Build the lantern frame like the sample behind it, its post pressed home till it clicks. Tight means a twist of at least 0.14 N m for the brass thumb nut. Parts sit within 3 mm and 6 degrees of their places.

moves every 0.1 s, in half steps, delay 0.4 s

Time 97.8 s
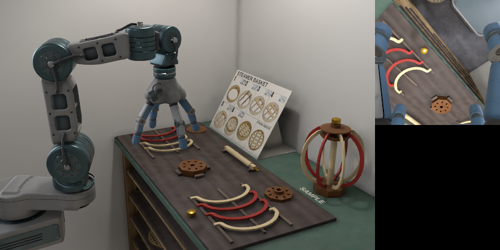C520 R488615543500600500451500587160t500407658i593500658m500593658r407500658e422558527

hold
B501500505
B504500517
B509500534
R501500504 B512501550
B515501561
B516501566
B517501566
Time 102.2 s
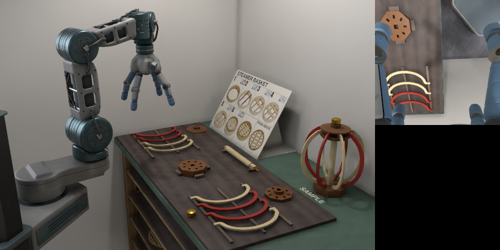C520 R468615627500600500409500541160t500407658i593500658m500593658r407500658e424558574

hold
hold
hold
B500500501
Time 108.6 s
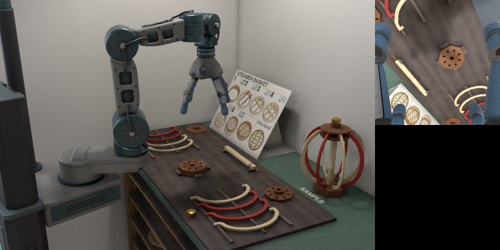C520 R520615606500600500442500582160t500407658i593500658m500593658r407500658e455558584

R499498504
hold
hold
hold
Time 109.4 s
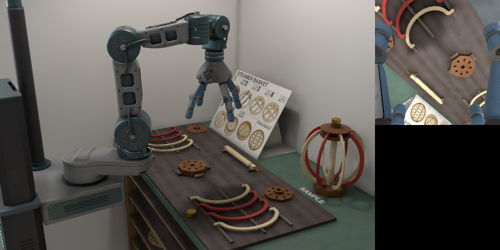C520 R524615594500600500452500588160t500407658i593500658m500593658r407500658e458558578

Ri526500484r474500484
Ri520500487r480500487
Ri514500490r486500490
Ri508500493r492500493
hold
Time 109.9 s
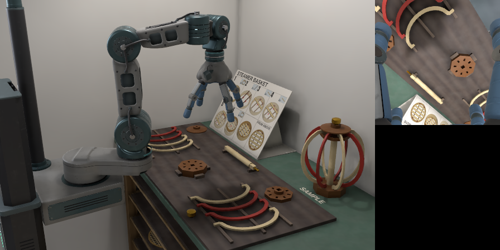C520 R524615594500600500452500588160t500407658i609500650m500593658r391500650e458558578

Ri502500498r498500498
R501500502500502500500t500509500m500491500
R506500508500510498500t500512500m500488500e487500530
R515504516503524497500t500511500m500489500e478502552
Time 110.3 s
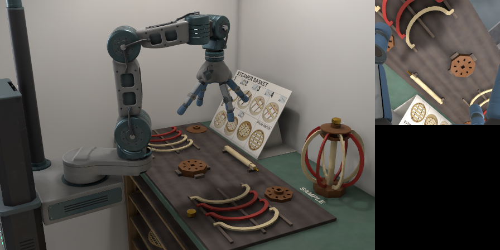C520 R524615594500600500452500588160t500407658i623500639m500593658r377500639e458558578

R524506530501540494500t500511499m500490499e488500551
R536502539504558493500t500511500m500489500e505498538
R546504548507574489500t500511500m500489500e519498531
R557510556509582488500t500512500m500489500
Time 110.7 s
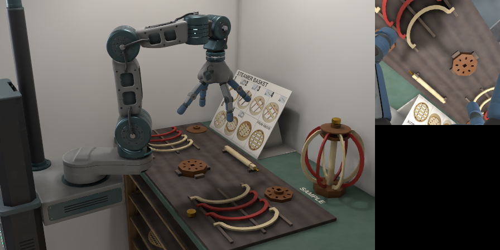C520 R526616595501600501460499591145t500418658i624500638m500582658r376500638e456559583

R557518563511586490500t500511500m500489500
R560528561514586493500t500511500m500489500
R560546561515584497500t500512500m500489500
R560564559516578502500t500512500m500489500
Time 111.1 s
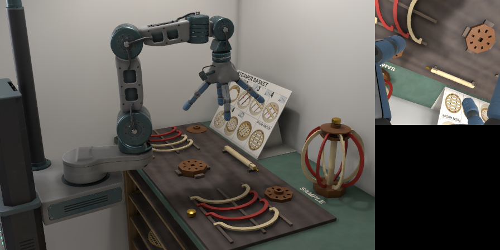C520 R536617605509600503509496600119t500432658i624500638m500570658r376500638e460558590

R555586554513566507500t500512500m500488500
R547600544511550513500t500512500m500488500
R541610536508538516500t500512500m500488500
R536614531506528518500t500513500m500487500
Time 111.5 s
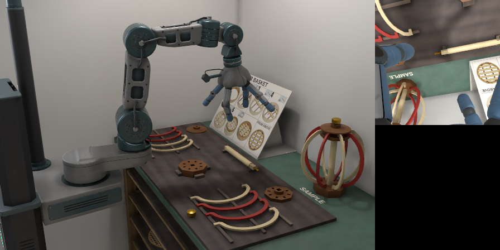C520 R547624616513599505560488579095t500445658i624500638m500559658r376500638e467559595

R530616530506522520500t500513500m500487500
R525610524504518517500t500513500m500487500
R515598514504512511500t500512500m500487500
R506578508t500506500m500487500
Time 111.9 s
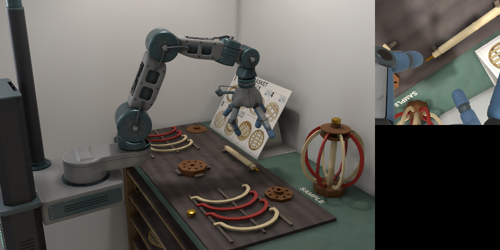C520 R557646625505600508585491552065t500460658i624500638m500545658r376500638e484564601

R501552502502502500500t500503498m500495498
R500530500t500513494i496500504m500482492r504500504
R500514498t500503499i500500501m500495498r500500501
Rt500510496i496500503m500483493r504500503
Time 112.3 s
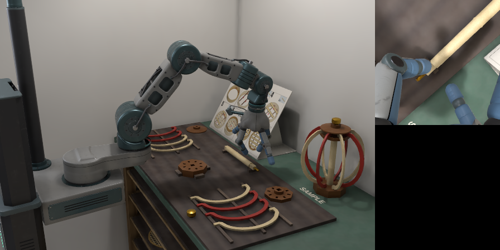C520 R561670630495599511591500541031t500477658i624500638m500528658r376500638e502576605

R500500500t500515491i496500503m500475485r504500503
Rt500494503i501500499m500506504r499500499
Ri504500497r496500497
hold
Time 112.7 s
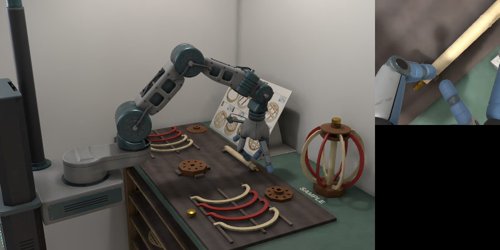C520 R562674630495599511591500540014t500484655i623500640m500517654r377500640e503577605

hold
R500500498
R501502494
R502506490
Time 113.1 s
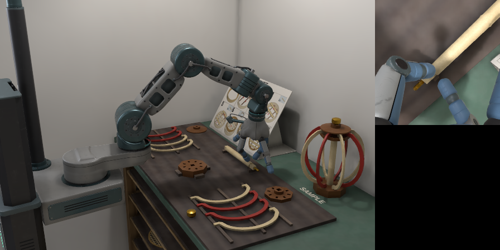C520 R562674630495599511591500541020t500479657i624500639m500519657r376500639e503577605

R502508490
R502506492
R504506493
R504508491
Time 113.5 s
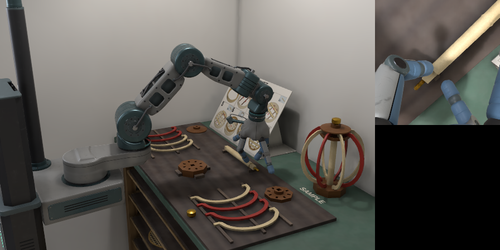C520 R562674629495599511591500541024t500478658i624500638m500521657r376500638e503577605

R504508491
R502508492
R501508494
R501510496
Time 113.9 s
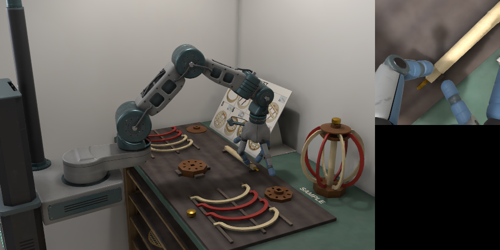C520 R562676627495599511591500541024t500478658i624500638m500521657r376500638e504578604

R500512498
R500512500
R500510500
R500508500
